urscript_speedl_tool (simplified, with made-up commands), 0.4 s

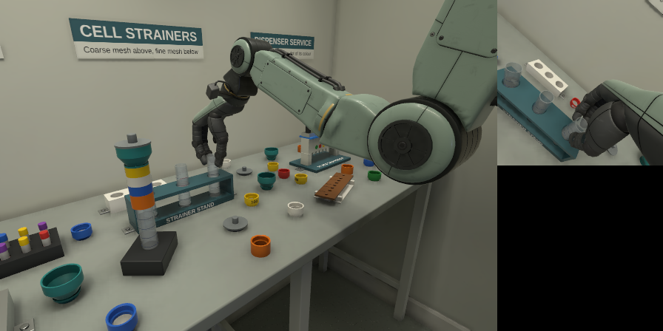R -95 207 654, 0 100 0, -73 0 69, 20, tips 20 36 148, 31 75 149, 8 73 149, -14 52 68. Base. Camera 320, -1 33 94, 100 3 0

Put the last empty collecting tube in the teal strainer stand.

speedl(in_tool([-0.001, 0.002, 0.008, 0.00, 0.00, 0.00]), a=5)
rq_move(242)
set_thumb([-0.004, -0.031, 0.010])
set_index([0.003, 0.017, 0.005])
set_middle([0.000, 0.010, 0.004])
set_ring([0.000, 0.000, 0.000])
set_base([0.000, 0.000, 0.000])
